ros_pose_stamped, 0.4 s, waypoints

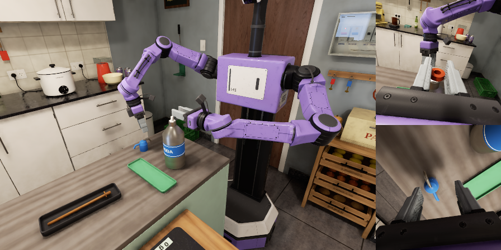R 519 -339 138, -11 19 -98, 45 88 12, 61. L 514 -104 279, -5 -100 0, -100 5 1, 27. Base. Camera 1056 402 588, -68 -58 -45, -63 77 -3
right_pose: {position: {x: 0.5195, y: -0.3387, z: 0.1381}, orientation: {x: -0.228, y: -0.967, z: -0.078, w: 0.077}}
right_gripper: {position: 0.0608}
left_pose: {position: {x: 0.5145, y: -0.1040, z: 0.2795}, orientation: {x: 0.487, y: -0.511, z: 0.485, w: 0.516}}
left_gripper: {position: 0.0270}
base: {forward: 0.0000, left: 0.0000, turn_left: 0.000}

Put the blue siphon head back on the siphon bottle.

right_pose: {position: {x: 0.5221, y: -0.3546, z: 0.0981}, orientation: {x: -0.130, y: -0.991, z: -0.002, w: 0.001}}
right_gripper: {position: 0.0603}
left_pose: {position: {x: 0.5136, y: -0.1409, z: 0.2815}, orientation: {x: 0.490, y: -0.510, z: 0.488, w: 0.512}}
left_gripper: {position: 0.0191}
